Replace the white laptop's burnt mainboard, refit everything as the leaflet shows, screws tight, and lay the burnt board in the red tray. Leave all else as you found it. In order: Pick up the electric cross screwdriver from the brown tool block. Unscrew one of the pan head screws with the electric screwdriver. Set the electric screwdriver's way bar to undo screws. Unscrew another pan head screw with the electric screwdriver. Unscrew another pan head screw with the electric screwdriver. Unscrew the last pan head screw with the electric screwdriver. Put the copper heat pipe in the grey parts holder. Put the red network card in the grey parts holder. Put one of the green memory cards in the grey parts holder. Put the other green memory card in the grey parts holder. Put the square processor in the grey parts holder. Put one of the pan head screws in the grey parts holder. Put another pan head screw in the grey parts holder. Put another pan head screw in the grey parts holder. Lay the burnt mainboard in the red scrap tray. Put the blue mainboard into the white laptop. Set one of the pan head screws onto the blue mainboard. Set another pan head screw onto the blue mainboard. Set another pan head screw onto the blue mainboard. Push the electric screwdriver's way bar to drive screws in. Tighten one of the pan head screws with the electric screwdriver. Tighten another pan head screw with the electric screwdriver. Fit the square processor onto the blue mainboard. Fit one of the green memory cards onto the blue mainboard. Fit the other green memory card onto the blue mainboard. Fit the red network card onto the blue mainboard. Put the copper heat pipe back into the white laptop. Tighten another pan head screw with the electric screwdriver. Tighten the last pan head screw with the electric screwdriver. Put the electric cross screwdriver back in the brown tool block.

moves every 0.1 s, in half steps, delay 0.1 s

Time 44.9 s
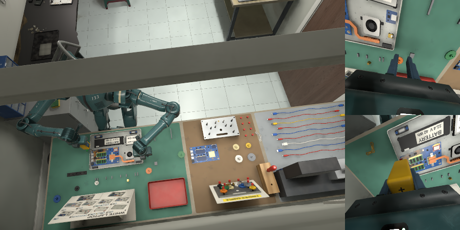C567 R340841341501600499600499501042e268798359 L439853328500600500599499512022e486801386

hold
hold
R500508500
hold
hold
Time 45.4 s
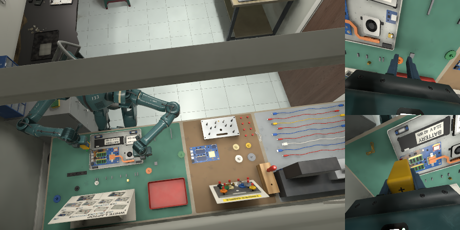C567 R340841341500600499600500502042e268798359 L439853328500600500599499512022e486801386

hold
R500506500
hold
hold
hold
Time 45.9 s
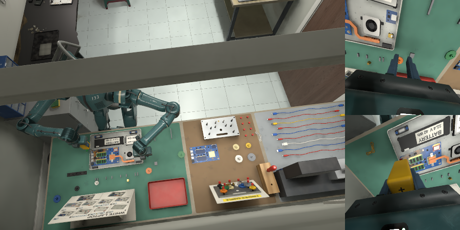C567 R340840341500600499600500502042e268798359 L439853328500600500599499512022e486801386

hold
R500508500
hold
hold
R500512500
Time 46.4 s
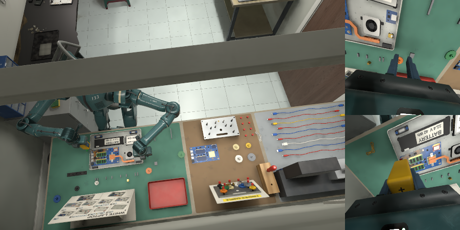C567 R340840341500600499600500502042e268798359 L439853328500600500599499512022e486801386

R500514500
hold
hold
R500516500
hold
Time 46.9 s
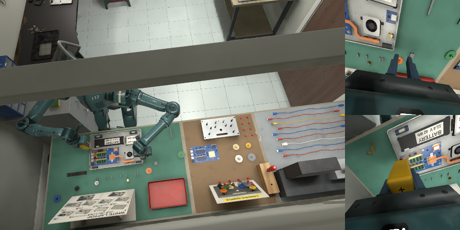C567 R340840341500600499600500501042e268798359 L439853328500600500599499512022e486801386

hold
hold
hold
hold
hold
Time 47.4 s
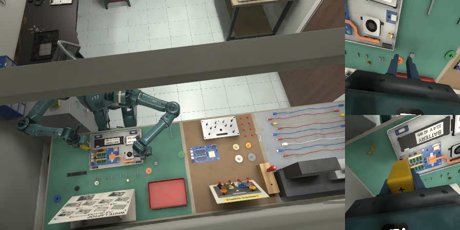C567 R340840341500600499600500501042e268798359 L439853328500600500599499512022e486801386

R498518499500498500500
hold
hold
hold
hold
